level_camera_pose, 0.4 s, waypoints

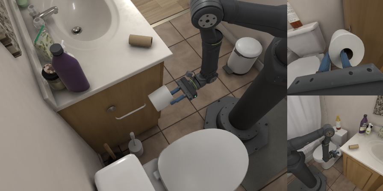R 90 968 497, -85 24 -47, -49 -2 87, 32. Camera 1612, -4 88 47, 100 4 0
R523742374415524453451498587032

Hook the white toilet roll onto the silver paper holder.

R518751376412502452452500588023
